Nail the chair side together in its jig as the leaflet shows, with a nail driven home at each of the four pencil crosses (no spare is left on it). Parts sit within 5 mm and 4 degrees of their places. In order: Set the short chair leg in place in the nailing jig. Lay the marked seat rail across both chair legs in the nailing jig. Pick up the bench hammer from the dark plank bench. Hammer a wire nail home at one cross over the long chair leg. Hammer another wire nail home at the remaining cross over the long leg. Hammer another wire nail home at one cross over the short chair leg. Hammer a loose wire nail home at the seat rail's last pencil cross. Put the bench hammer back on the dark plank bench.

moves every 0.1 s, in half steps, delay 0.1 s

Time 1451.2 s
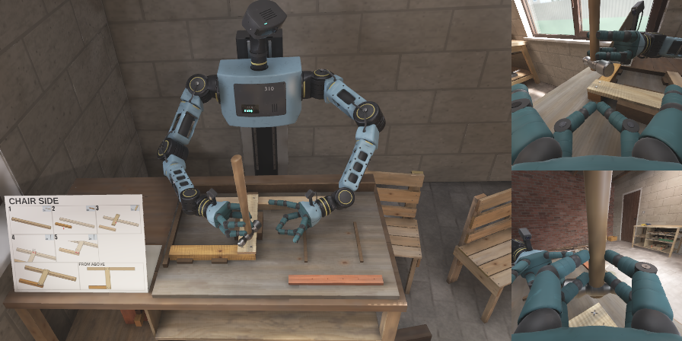C538 R474743479581498441441503419016t519484629i519517631m481517630r481483630e407740584 L499747489407512464464500593112t519592615i519408615m481493630r481507630e582703568

R496390507492500491500
R498454506497500497500e489490498
R505602504508500509500e534518497
R502548504503500503500e516510500
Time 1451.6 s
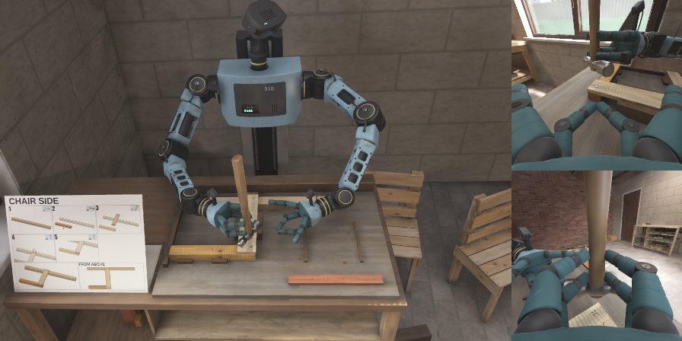C538 R474742479581499441441503419016t519484629i519517631m481517630r481483630e407740585 L500747489407512464464500593112t519592615i519408615m481493630r481507630e582703568

R496390507492500488500e475476492
R499454504495500496500e490490497
R506604502507498511500e537518497
R502548504505498504500e518512500
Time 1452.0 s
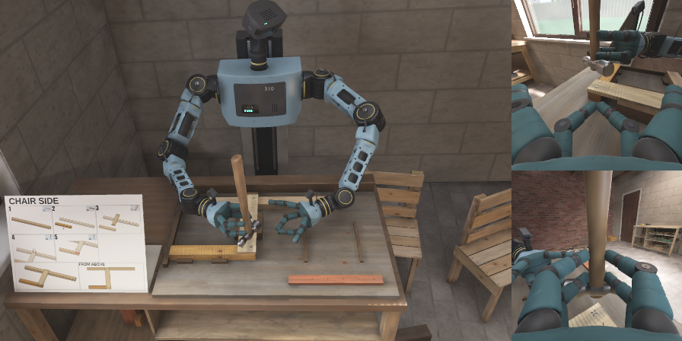C538 R474738479581496441441502419016t519484629i519517631m481517630r481483630e404738584 L500747489407512464464500593112t519592615i519408615m481493630r481507630e582703568

R496390507493500489500e475476495
R499454504498500496500e489492498
R506604502507500511500e535518499
R502548504503500503500e517512502
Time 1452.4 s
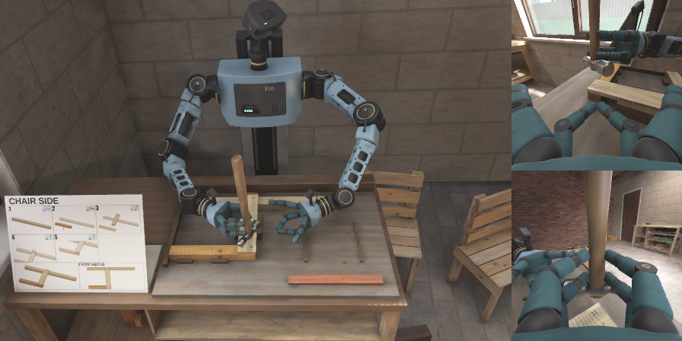C538 R474738479581497441441503419016t519484629i519517631m481517630r481483630e404738584 L499747489407512464464500593112t519592615i519408615m481493630r481507630e582703568

R496378507492500488500e474472494
R499384510494500492500e468472494
R505502510502500504500e498496496
R506590505506500508500
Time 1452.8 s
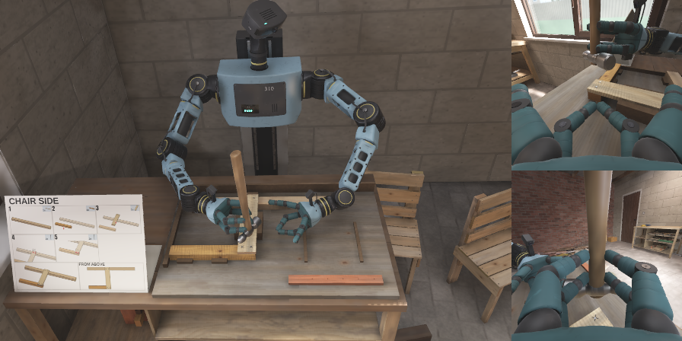C538 R474733479581496441441503419016t519484629i519517631m481517630r481483630e404738584 L500747489407512464464500593112t519592615i519408615m481493630r481507630e582703568

R504586501
R502550501502500501500
R502526504
hold
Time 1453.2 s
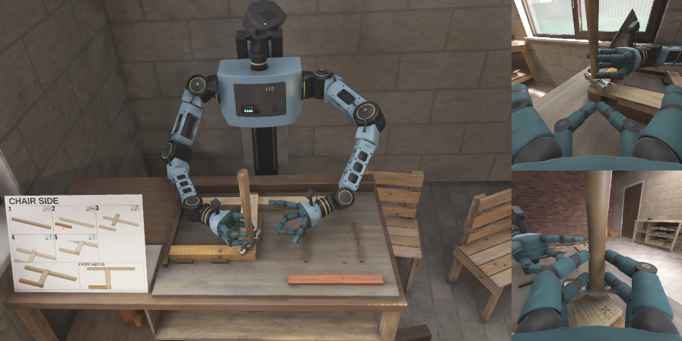C538 R475746479581499441441503419016t519484629i519517631m481517630r481483630e408741585 L500747489407512464464500593112t519592615i519408615m481493630r481507630e582703568

hold
hold
hold
R500496503
R500490503
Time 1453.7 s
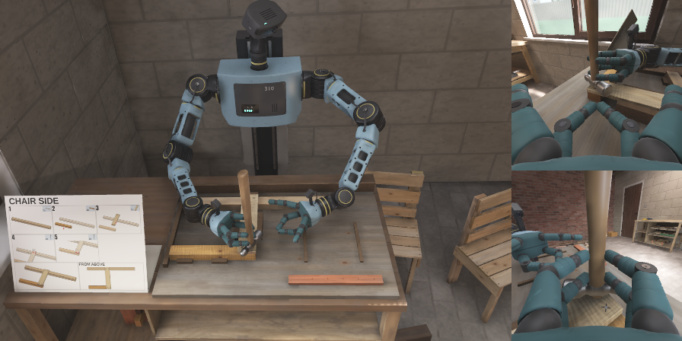C538 R475746479581499441441503419016t520484629i519517631m481517630r481483630e408742585 L500747489407512464464500593112t519592615i519408615m481493630r481507630e582703568

R500480503499500502500
R499468504
R500460506495500503500
R502456507493500505500
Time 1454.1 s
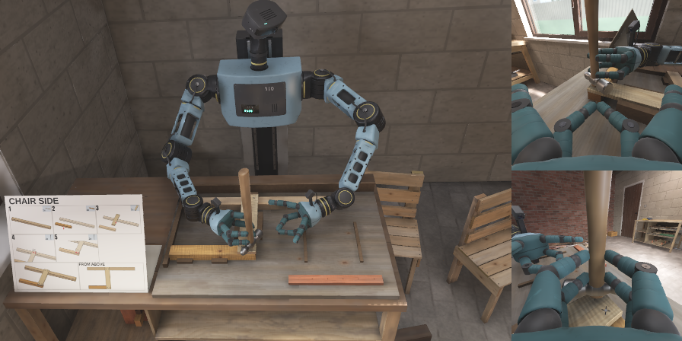C538 R475744479581499441441502419016t519484629i519517631m481517630r481483630e407741585 L500747489407512464464500593112t519592615i519408615m481493630r481507630e582703568

R500462506
R499470504496500505500
R500482506
R502488504
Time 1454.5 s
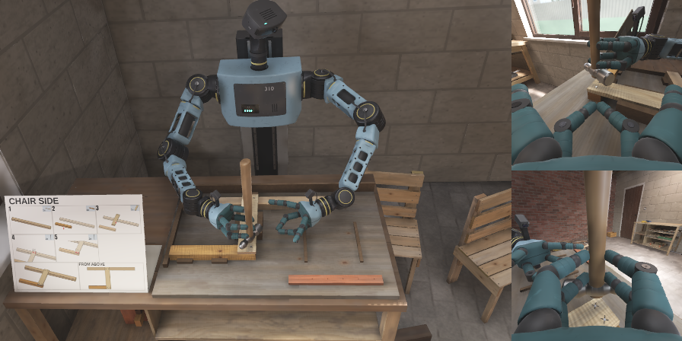C538 R475738480581500441441498419016t519484629i519517631m481517630r481483630e404738585 L500747489407512464464500593112t519592615i519408615m481493630r481507630e582703568

R500494503
hold
hold
hold
hold
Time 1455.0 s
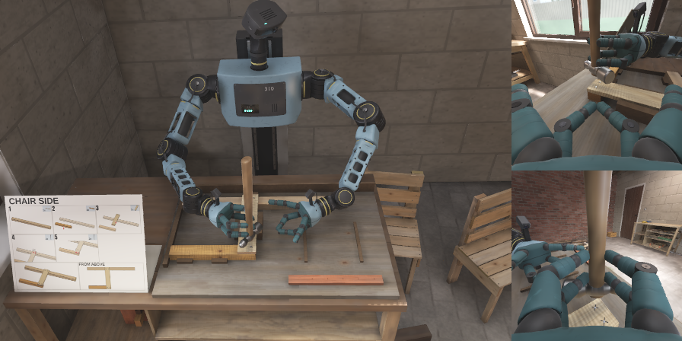C538 R475737480581500441441497419016t519484629i519517631m481517630r481483630e404738584 L500747489407512464464500593112t519592615i519408615m481493630r481507630e582703568

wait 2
R492444503498500487500
R486420501498500477500
R493542496507500492500e524516500
R502672494513500509500e555536500
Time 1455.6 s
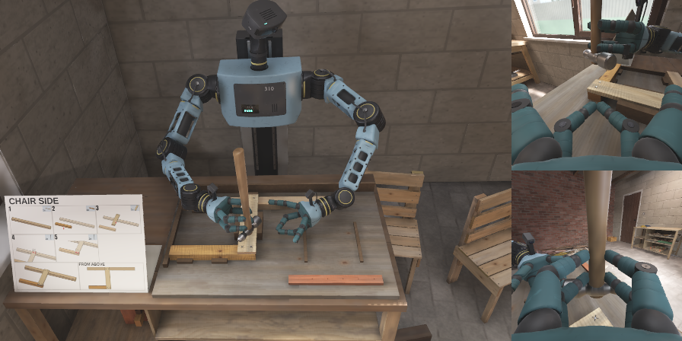C538 R474731479581494441441502419016t519484629i519517631m481517630r481483630e404738584 L500747489407512464464500593112t519592615i519408615m481493630r481507630e582703568

R503572500505500504500e521516500
R496394507493500489500e475476495
R499456507497500497500e489490498
R505602504507500511500e535518499
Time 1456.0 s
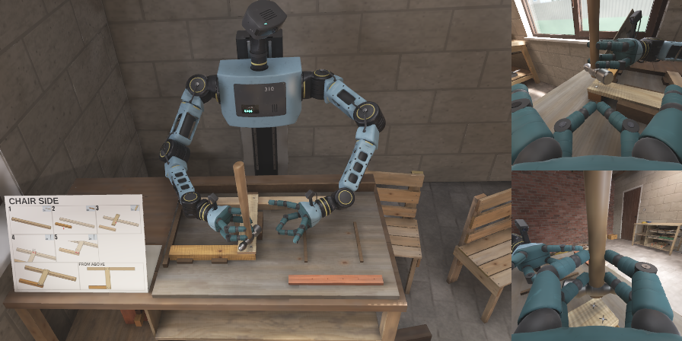C538 R474734478581495441441503419016t519484629i519517631m481517630r481483630e406740585 L500747489407512464464500593112t519592615i519408615m481493630r481507630e582703568

R503550503505500504500e518512500
R498390506493500489500e477476493
R499456504498500496500e490492497
R505602504507500511500e534520500
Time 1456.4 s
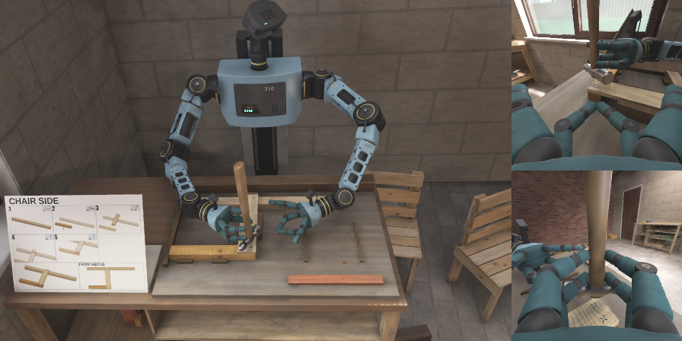C538 R474734479581495441441503419016t519484629i519517631m481517630r481483630e405738584 L500747489407512464464500593112t519592615i519408615m481493630r481507630e582703568

R502548504502500504500e516512500
R496390507492500488500e477476493
R499456504498500496500e490490497
R506604502508498509500e537518497
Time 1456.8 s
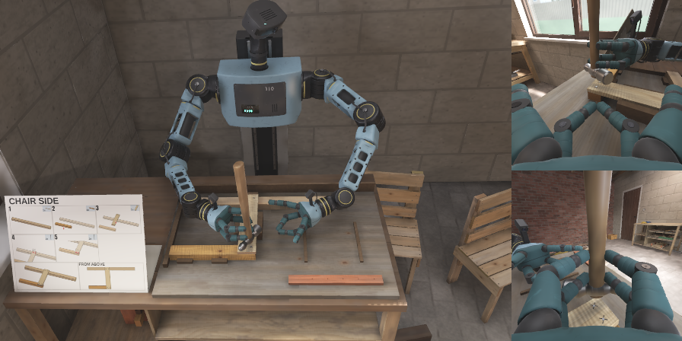C538 R474734479580495441441503419016t519484629i519517631m481517630r481483630e406740585 L500747489407512464464500593112t519592615i519408615m481493630r481507630e582703568

R502548504503500505500e517512499
R496390507491500489500e475476495
R499456504497500497500e489492498
R506604502508500509500e535518499
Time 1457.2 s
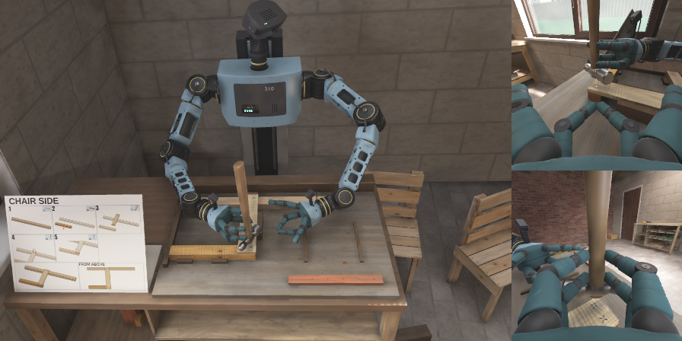C538 R474734479581495441441502419016t519484629i519517631m481517630r481483630e406740585 L500747489407512464464500593112t519592615i519408615m481493630r481507630e582703568

R502548504505500504500e517512502
R496388507492500488500e477476493
R499456504497500497500e490492497
R504604501507500511500e535518499
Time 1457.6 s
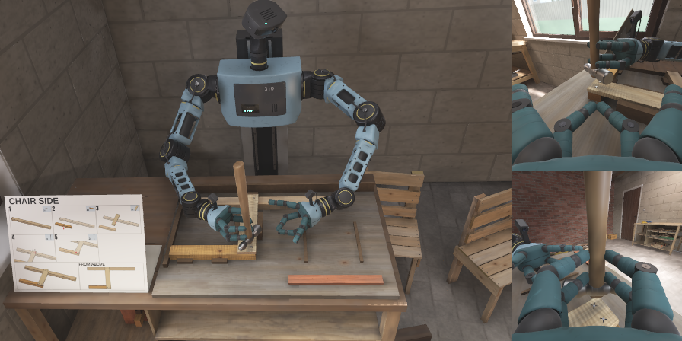C538 R474734479581495441441503419016t519484629i519517631m481517630r481483630e405739584 L500747489407512464464500593112t519592615i519408615m481493630r481507630e582703568

R502548504505500504500e517512502
R496390507492500488500e477476493
R499456504498500496500e490492497
R506604502507500511500e535518499
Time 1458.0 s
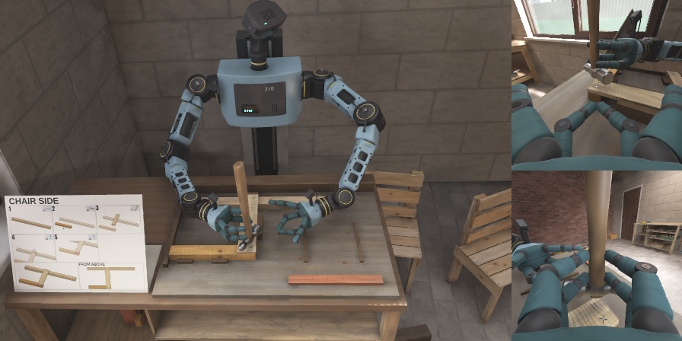C538 R474734478580495441441503419016t519484629i519517631m481517630r481483630e406740585 L500747489407512464464500593112t519592615i519408615m481493630r481507630e582703568

R502548504503500505500e516512500
R496378507492500488500e472472492
R498386509494500492500
R506502508502498504500
